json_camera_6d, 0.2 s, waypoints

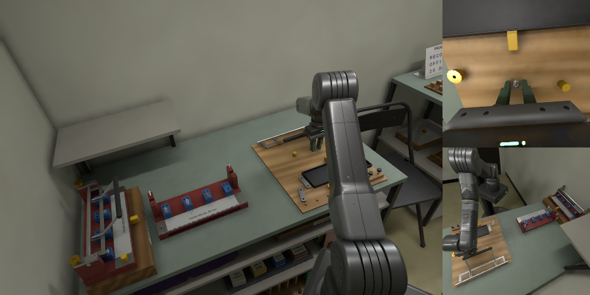R 419 0 1243, 10 77 63, -93 30 -22, 23. Base. Camera 851, -10 -77 -63
{"arm": {"position": [0.419, 0.000, 1.243], "rotation": [0.361, 0.562, -0.744, -0.927, 0.300, -0.223], "gripper": 0.023}, "base": [0.000, 0.000, 0.000]}

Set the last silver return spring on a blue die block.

{"arm": {"position": [0.420, 0.000, 1.243], "rotation": [0.361, 0.562, -0.744, -0.927, 0.300, -0.223], "gripper": 0.000}, "base": [0.000, 0.000, 0.000]}
